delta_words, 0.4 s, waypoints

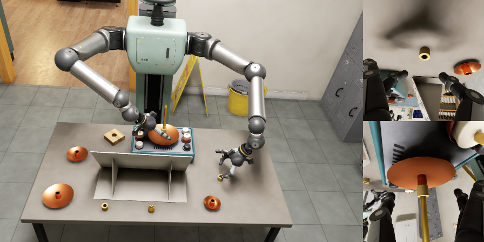R 0 1093 1210, 60 69 40, -54 -2 84, 126, tips 0 -72 146, 23 101 131, 0 73 147, -23 102 129. L 308 1173 1033, -51 86 -2, 4 0 -100, 62, tips 0 41 139, 23 -98 133, 0 -39 141, -23 -102 129. Base. Camera 1245, 6 65 76, 100 -9 0

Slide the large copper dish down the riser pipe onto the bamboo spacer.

R left 14 near 4 close 4t500502499i500502498m500494500r500500500 L up 1 open 1t500500501i500495495m500500500r500500501 B501500500
